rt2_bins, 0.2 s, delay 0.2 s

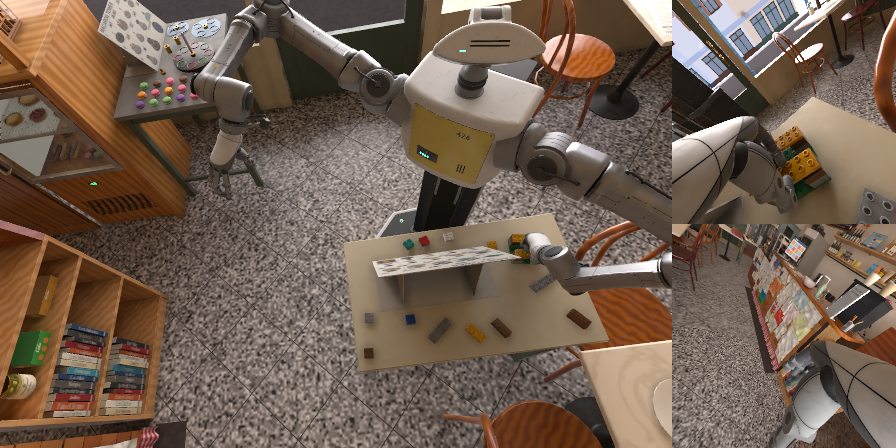R 503 -439 477, 0 0 -100, 100 0 0, 104, tips 9 -10 133, 25 112 135, 6 113 135, -11 113 131. L 54 368 59, 0 0 -100, 84 54 0, 5, tips 17 -36 123, 18 -66 123, 7 -47 73, -11 -45 65. Base. Camera 760 184 1268, -32 -34 -88, -57 81 -11

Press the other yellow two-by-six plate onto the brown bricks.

0 128 128 128 128 128 128 0 128 128 128 128 128 128 128 128 128 128 128 128 129 129 128 128 128 128 254 129 126 127 129 129 127 128 128 126 128 128 127 128 128 128
